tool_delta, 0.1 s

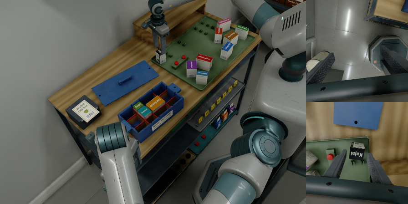R -39 991 1123, 0 100 -1, -56 1 83, 57. L -140 816 323, 0 100 0, 39 0 92, 128. Base. Camera 1087, -6 79 61, 100 8 0

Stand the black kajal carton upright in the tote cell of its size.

R499500511500500500497 L500500500 B500500500
